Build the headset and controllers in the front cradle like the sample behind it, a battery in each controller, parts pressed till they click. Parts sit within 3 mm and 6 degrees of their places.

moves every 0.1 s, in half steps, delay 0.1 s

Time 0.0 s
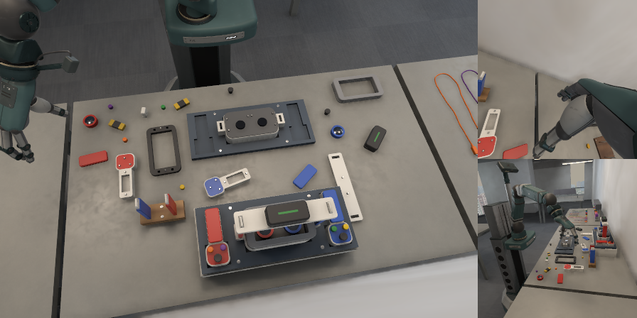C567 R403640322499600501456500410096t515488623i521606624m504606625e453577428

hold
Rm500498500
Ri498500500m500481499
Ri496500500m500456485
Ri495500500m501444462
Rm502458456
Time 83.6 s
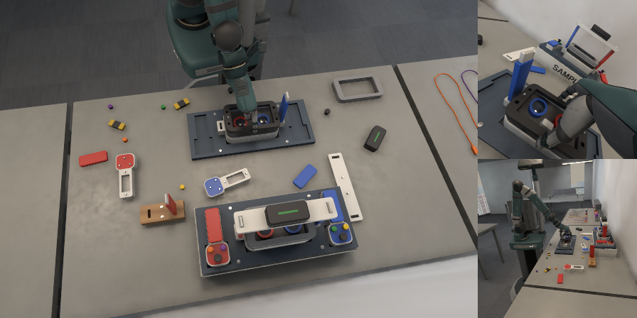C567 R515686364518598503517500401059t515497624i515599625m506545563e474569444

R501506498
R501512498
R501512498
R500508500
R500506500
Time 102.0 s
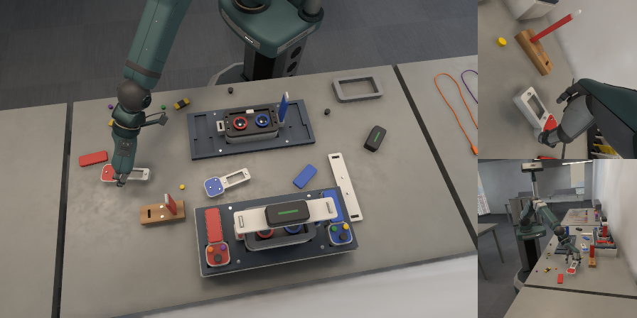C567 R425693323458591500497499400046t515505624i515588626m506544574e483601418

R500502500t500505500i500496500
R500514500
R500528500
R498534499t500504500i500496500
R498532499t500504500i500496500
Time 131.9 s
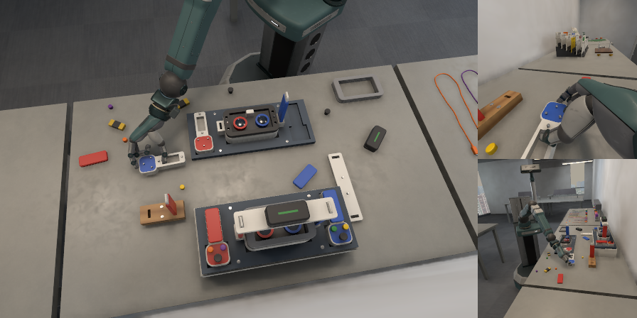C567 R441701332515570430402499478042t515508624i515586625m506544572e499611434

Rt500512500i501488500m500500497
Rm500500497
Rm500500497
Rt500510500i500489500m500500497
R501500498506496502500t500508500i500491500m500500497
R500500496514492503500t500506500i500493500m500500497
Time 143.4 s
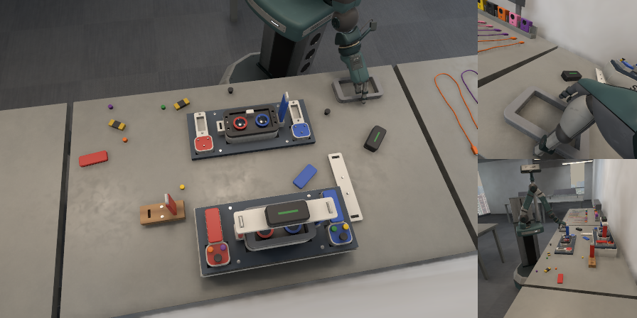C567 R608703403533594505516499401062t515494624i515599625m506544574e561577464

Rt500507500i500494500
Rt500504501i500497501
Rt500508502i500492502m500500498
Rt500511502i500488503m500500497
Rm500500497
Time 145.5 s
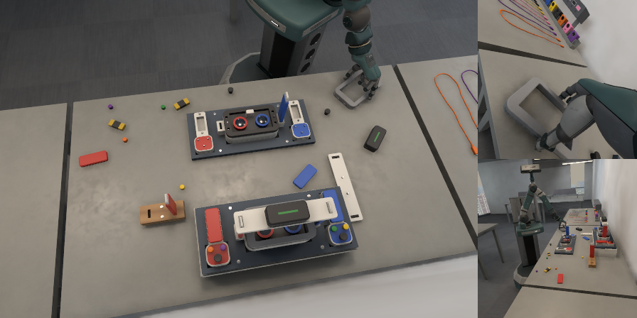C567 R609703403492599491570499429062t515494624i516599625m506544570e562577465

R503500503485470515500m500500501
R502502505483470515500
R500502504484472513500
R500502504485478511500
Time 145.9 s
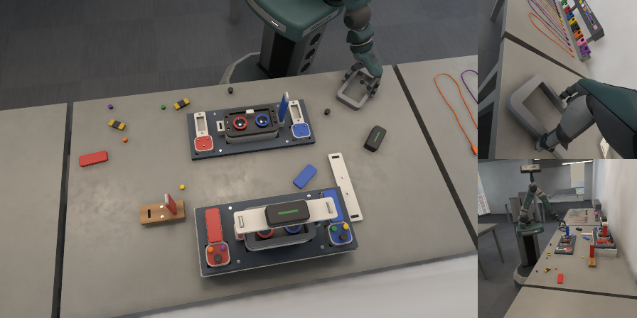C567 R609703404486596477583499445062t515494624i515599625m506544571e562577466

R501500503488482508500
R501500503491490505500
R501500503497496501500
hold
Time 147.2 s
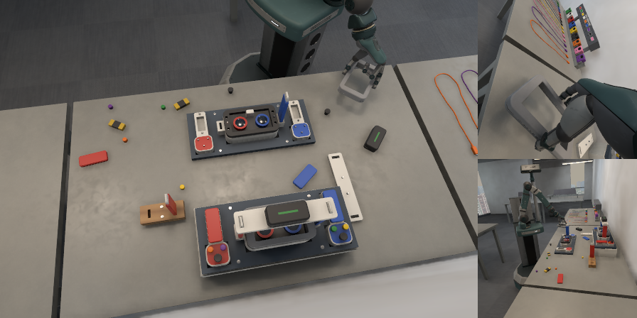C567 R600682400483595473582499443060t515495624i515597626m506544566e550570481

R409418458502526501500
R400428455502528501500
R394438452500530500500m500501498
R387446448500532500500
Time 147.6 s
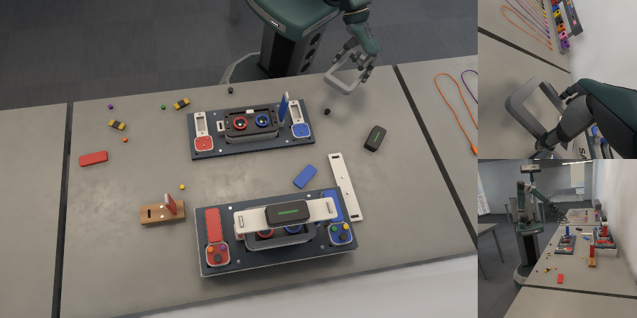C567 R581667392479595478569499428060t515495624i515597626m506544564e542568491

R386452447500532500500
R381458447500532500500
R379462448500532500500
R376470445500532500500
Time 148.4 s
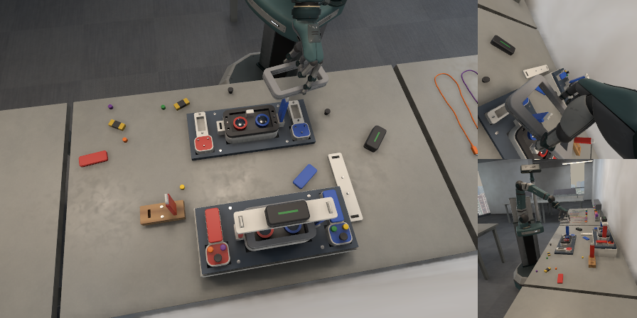C567 R537653372473596490533499405061t515495624i515597626m506545562e539569484

R380516449500526500500
R412556466497518501500
R449594481497508501500
R477608493499504502500
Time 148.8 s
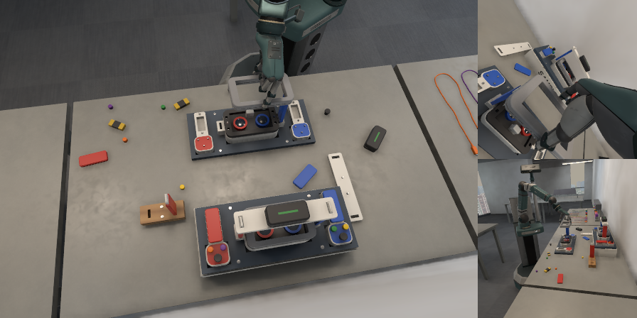C567 R516663364472596494518499402061t515495624i515597626m506545562e536571472

R490602498
R497582501
R499560502
R499532502
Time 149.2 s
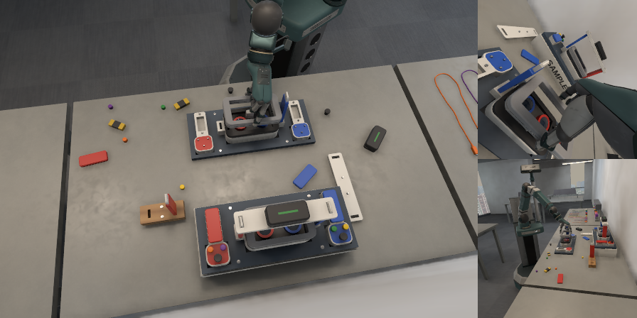C567 R515680363472596494517499401061t515495624i515597626m506545562e534575462

R499512502
hold
hold
R501504498
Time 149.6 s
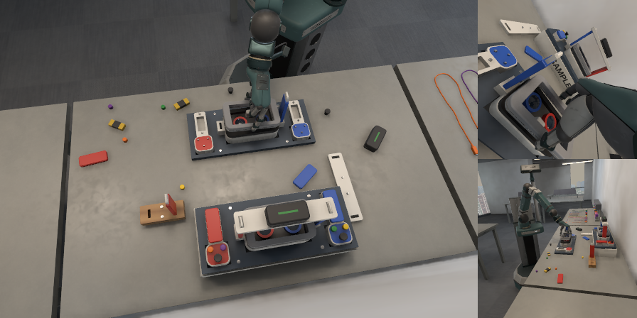C567 R515683364472596494517499401061t515495624i515597626m506545562e534575461

R503508497499502497500
R503508497
R501508498
R500506500
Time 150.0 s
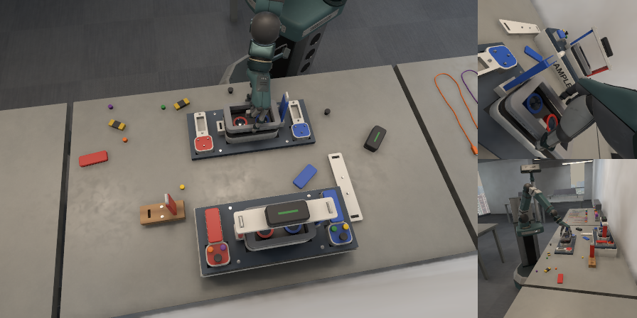C567 R515684363473596494516498401061t515495624i515597626m506545562e533576460

R500508500
R500508500
R500508500
R497508501
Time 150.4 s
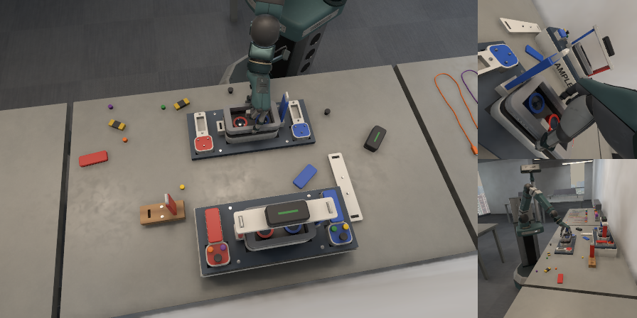C567 R515686363473596494516498401061t515495624i515597626m506545562e533576459

R497508501
hold
hold
hold
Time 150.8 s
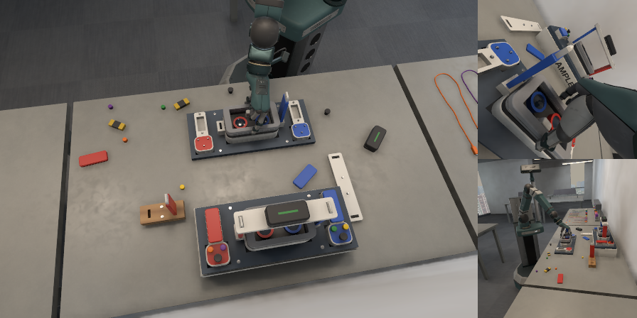C567 R515687363473596494516498401061t515495624i515597626m506545563e533577458

R500502500t502523502i501480502m500500501
R500506500t502536500i501467500
R500518500t503541499i502461499
R500532500t503542498i502461498
R500536500m500500499
R500538500t503542498i503461498
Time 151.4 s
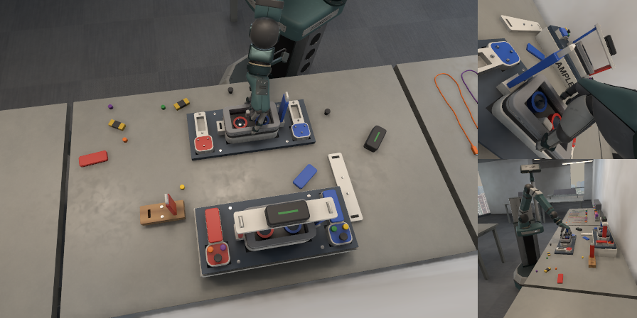C567 R515688363473596493516497401060t513495624i514596626m506545563e533577457

R498528499
R500516500
R500508500
R500504500
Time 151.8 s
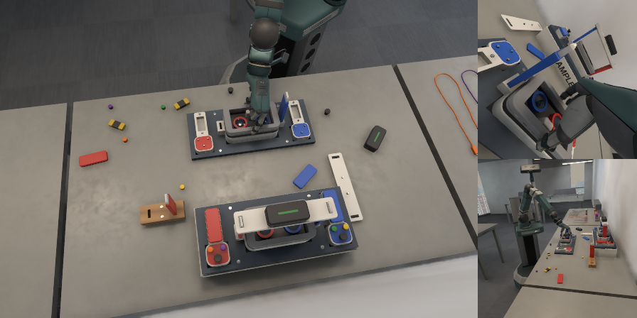C567 R515688363473596494516498401060t514495624i515596626m506545562e533577458

R500504500
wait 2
R500502500t501534500i501469500
R500500500t501525502i501478502
Rt501519502i501484502
R500498500t501515502i501487502
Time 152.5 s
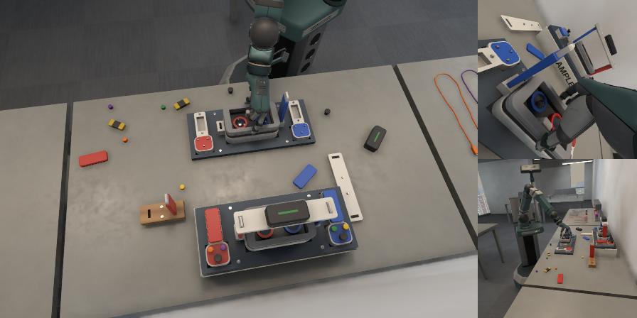C567 R515687363473596494516498401061t514495624i515597626m506545562e533577458

R500496500t501512502i500490502
R500492500t501510501i500491501
R500492500t500508501i500492501
Rt499507501i500493501m500500501
Ri499494501m500500502
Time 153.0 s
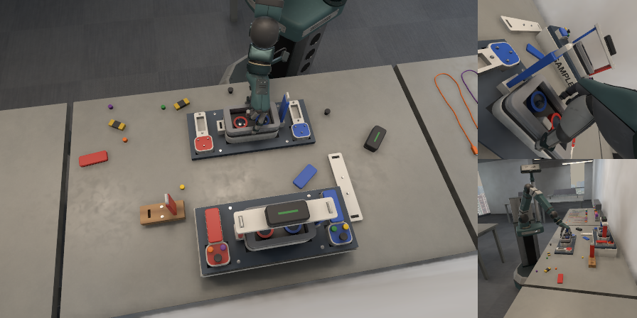C567 R515687363473596494516498401061t516495624i516598625m506545562e533577459

Rt498506501i499495501
Rt499505501i500496501
R500500500t500501500i500498500m500500499
R500506500t500499500i500501500
Rt500497500i500503500
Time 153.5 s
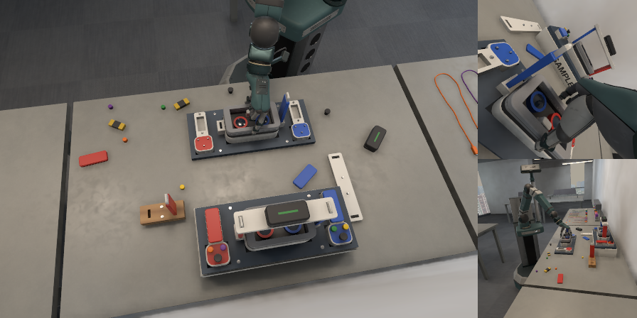C567 R515687363473596494516498401063t515493624i516599625m506545563e533577458

R499498502t500495499i500505499
R499482502t500494499i500505499m500499505
R500468500t500497499m500498507
R500472500m500498508
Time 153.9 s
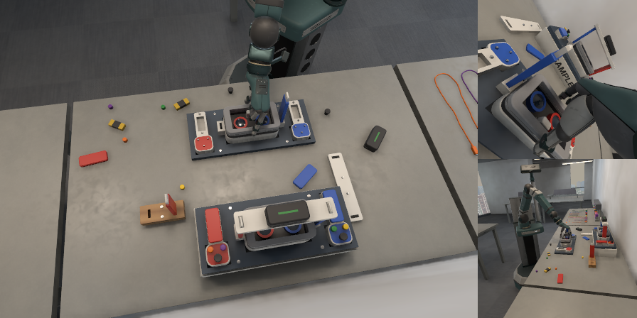C567 R515684363473596494516498401070t515488623i516603625m506544567e533576460

Rm500500506
Rm500501504
hold
hold
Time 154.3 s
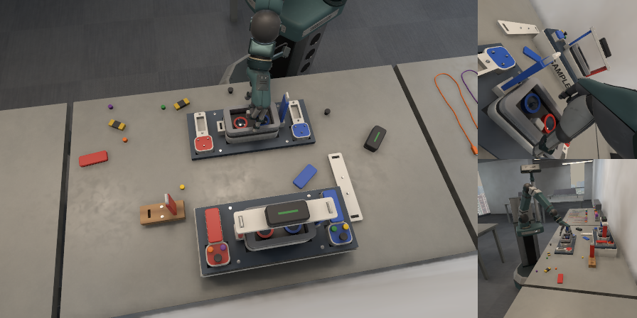C567 R515682363473596494516498401070t515488623i516604624m506544573e534575461

R487488505499506497500t500510502i500494501m500500501
R471478512499516493500
R448482522497528486500t500509501
R428498529497540481500t500505500
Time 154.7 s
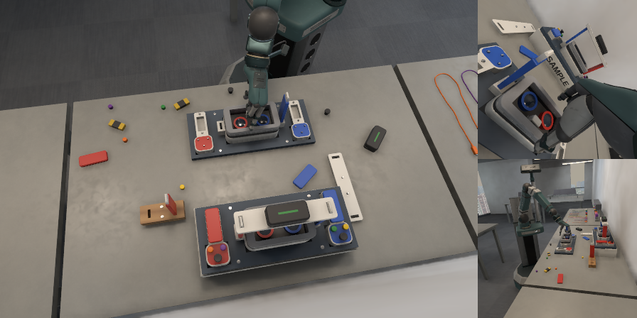C567 R511680365476597495508497400058t515496625i516595627m506544574e532574464

R408510536494550478500t499504500
R396518542493556475500i499504498
R390526546491558475500t500501500
R390532546490558477500
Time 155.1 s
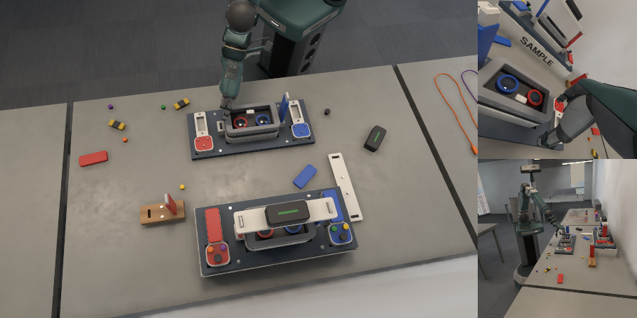C567 R491683373494600496465494406053t515501625i515593627m506544574e527575465

R388538547490558477500t500503500i500505499m500500499
R389542550490558477500t500504500i500504499m500500497
R394542548487554479500t500499500i500503498m500500501
R406542544488548482500t500498500i500501499m500500501
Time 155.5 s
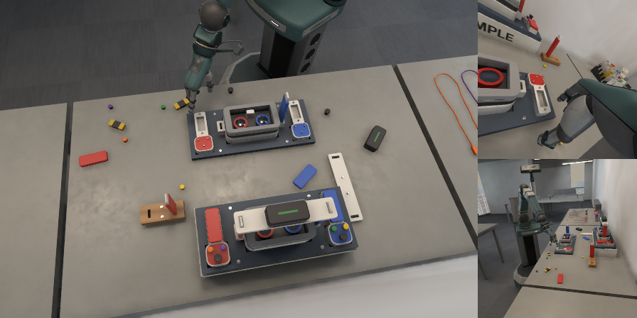C567 R470691382508599487430496429052t515503625i515596626m506544573e518578463

R425538534490538487500i500498499
R444534525493526491500
R468520515497514497500t500504500i500497500m500500499
Rt500499500i500498500m500500501
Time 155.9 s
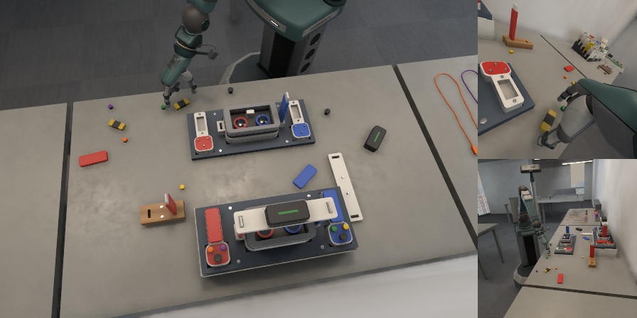C567 R459698387512597480417499444053t515501625i515594625m506544574e511581461

Rt500499500m500500501
R499500502500500500500m500500501
R499502502t500504500i500495500
R499514502
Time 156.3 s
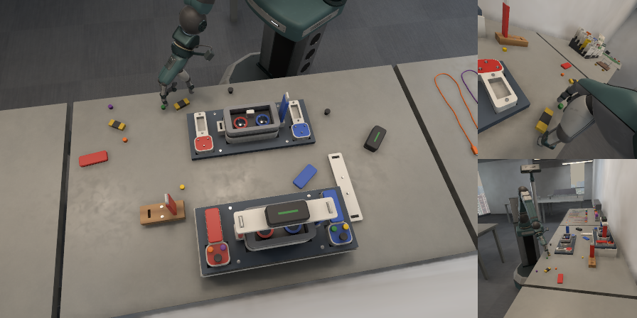C567 R458698387512597480416499445049t515503625i515590625m506544575e511581461

R499526502i500495500
R499530502t500504500i500495500
R500524500t500504500i500495500
R500514500i500495500
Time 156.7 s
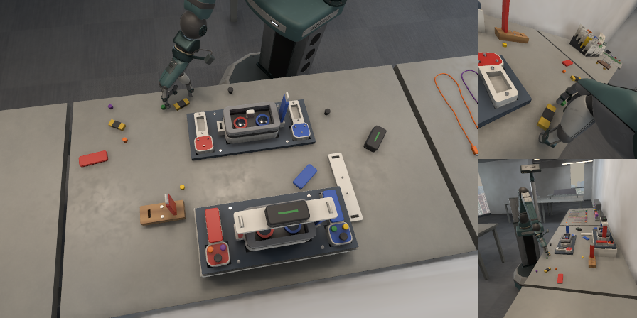C567 R458704388512597480416499445041t515507625i515584625m506544575e508583458

R500504500t500504500i500495500
Ri500495500
Rt500503500i500495500
Rt500503500i500495500
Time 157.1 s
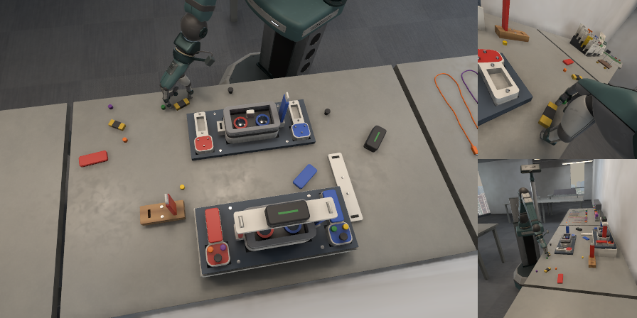C567 R458704388512597480416499445036t515511625i515579625m506544575e508584458

Rt501504500i500495500
Ri500495500
Rt500504500i500495500
Rt500502500i500497500m500500499
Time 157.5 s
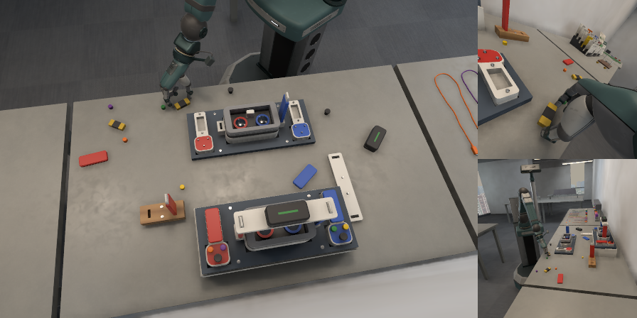C567 R458704388512597480416499445031t515513625i515575626m506544575e508584458

Rt500507499i501494499m500500497
Rt500511499i501490498
Rm500500497
Rt501512499i501488498m500500497
Ri501489498m500500497
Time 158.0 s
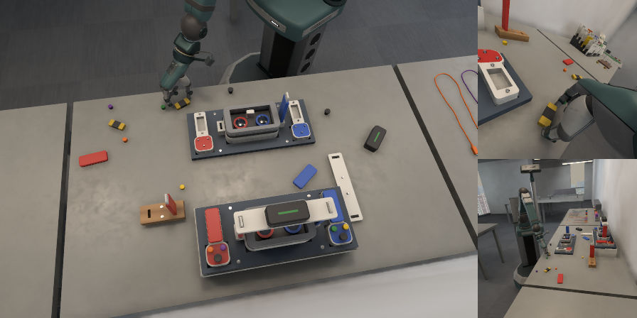C567 R458704388512597480416499445030t515514624i515574625m506544571e508584458

Rm500500497
hold
R500500500502498501500t501510499i501490499m500500497
R498500499505492504500t500508499i500492499m500500497
R499498497508486507500t500506499i500494499m500500497
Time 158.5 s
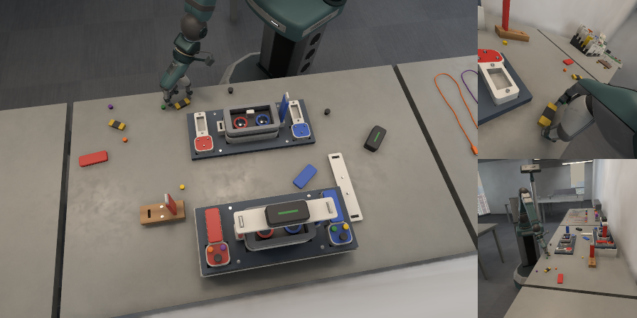C567 R458704388511598482418499443030t515514625i515574626m506544566e508584458

R502498496511480509500t500505499i500495499m500501499
R502500496513478510500t500505500m500500501
R500500496514474512500t500504500i501496500m500500502
R500500494514472514500m500500503
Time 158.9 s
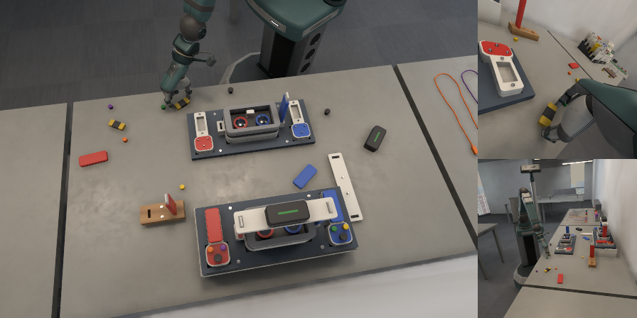C567 R458704387506599491426499433031t515513624i515574625m506544566e508584457

R502500494514472514500t500504500i501497500
R503500497513472516500m500500502
R503500497513472516500m500500502
R503500497510472517500t500503500i500497499
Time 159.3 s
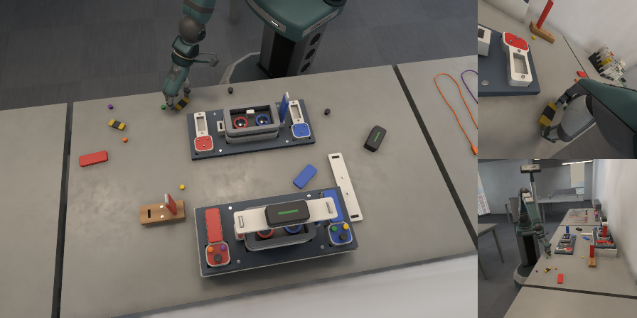C567 R458704387496600501442498419031t515513624i516575626m506544568e509584456

R504500495510472517500
R504500495510472517500m500500501
R503500497508474518500
R503502499506476517500
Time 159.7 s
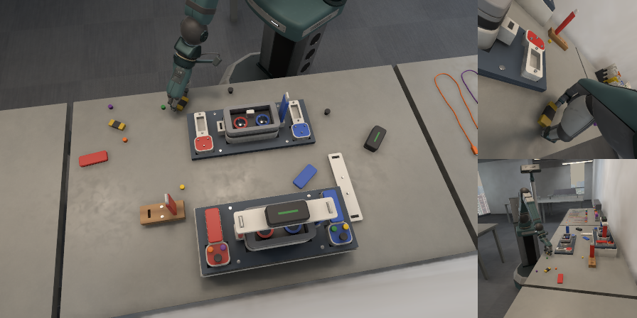C567 R458704386482598506460499408031t515513625i515575625m506544570e510584456

R503502499507480516500
R503502499505482513500
R503500499
hold
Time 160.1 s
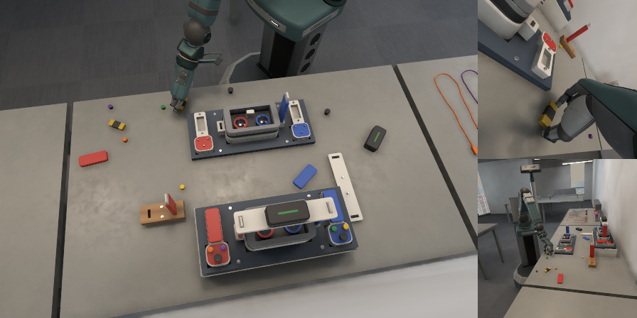C567 R458704386471595507474499404031t515513625i515575625m506544570e510584455

hold
hold
R504484500t500507499i500494499
R513468499500498500500t500508499i500493499m500500498
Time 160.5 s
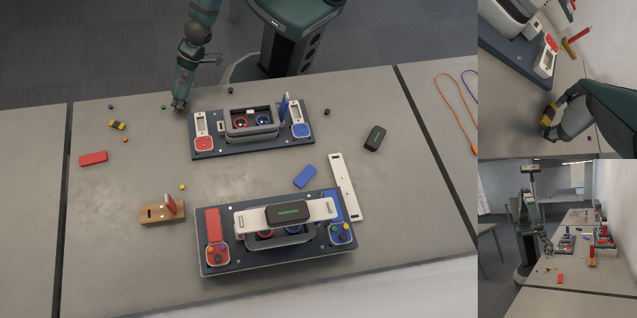C567 R458704386471595507474499404031t515513625i515575625m506544570e511583456

R532450496498496499500t500508499m500500497
R552436493497494497500i501492499
R574426493498494495500m500500497
R590420491499492493500m500500497
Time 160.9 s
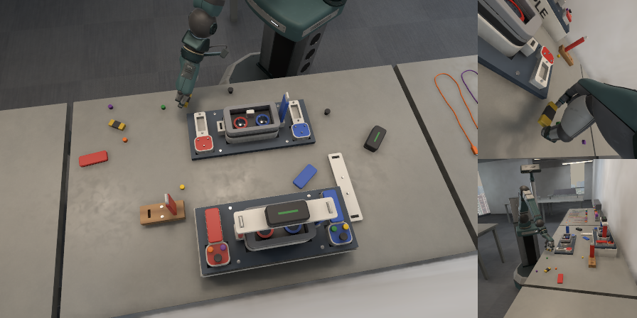C567 R466692385472596505477498403030t515514624i515574625m506544568e520577464

R600422489499490491500
R607424486499488491500
R612430485499486491500
R614434486499486491500
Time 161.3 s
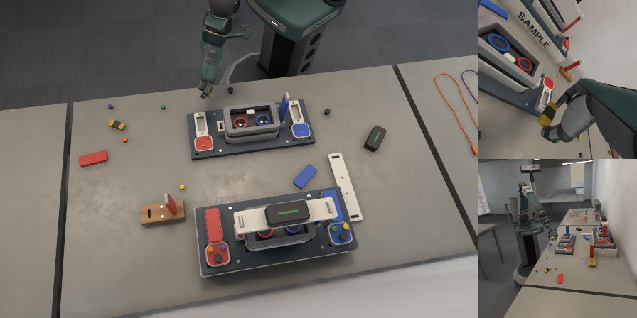C567 R487676383477597501485498401030t515514624i515574625m506544565e531571476

R616438485500486489500
R621442485500484489500
R625446484500484489500
R628454483500482489500
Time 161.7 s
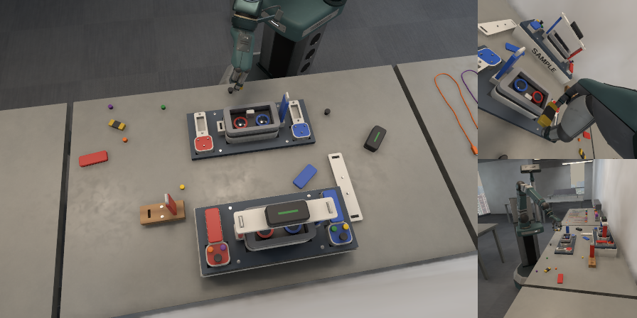C567 R511663380483599499495498400030t515514624i515574625m506544565e537569485

R630464484500482489500
R632480483502482490500
R628510483502482490500
R616544485502484490500
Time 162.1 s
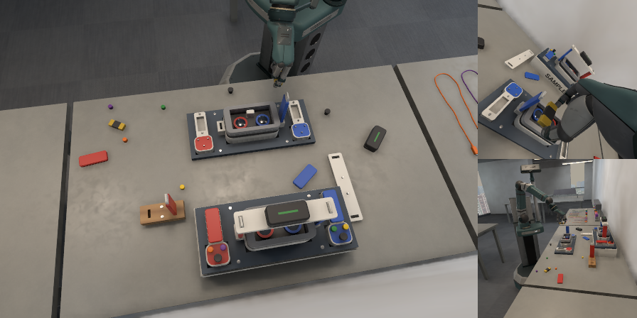C567 R536657377490599498508499400030t515514624i515574625m506544565e540568485

R579584491
R543614496500496496500
R518620499
R507608499
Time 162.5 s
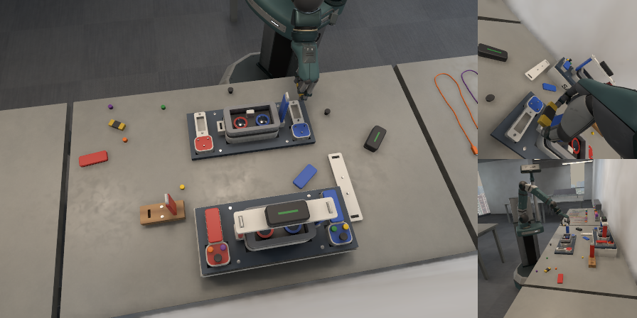C567 R550676375494600498514499401030t515514624i515574625m506544565e541571472

R504584502
R502562501
R502532501
hold
